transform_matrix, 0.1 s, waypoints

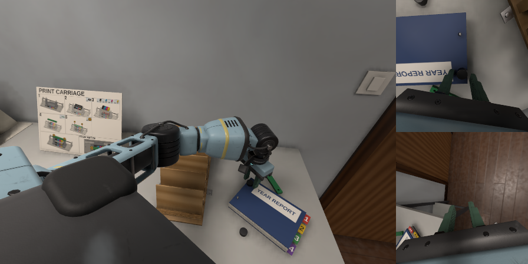R 415 -313 96, 49 -7 -87, -62 -73 -29, 30. L 575 171 50, -1 -1 -100, 34 94 -1, 37. Base. Head 40 38. Camera 122 55 619, 60 50 -62, 64 -77 0
right matrix: 0.615 -0.619 0.488 0.415 -0.678 -0.731 -0.072 -0.313 0.402 -0.287 -0.870 0.096; gripper: 0.030
left matrix: -0.942 0.336 -0.006 0.575 0.337 0.942 -0.013 0.171 0.002 -0.014 -1.000 0.050; gripper: 0.037
base: 0.000 0.000 0.000
head: 0.694 0.670

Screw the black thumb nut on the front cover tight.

right matrix: 0.617 -0.613 0.493 0.415 -0.675 -0.734 -0.068 -0.313 0.404 -0.291 -0.867 0.096
left matrix: -0.996 0.093 -0.010 0.574 0.093 0.996 -0.008 0.171 0.009 -0.009 -1.000 0.050
head: 0.689 0.670
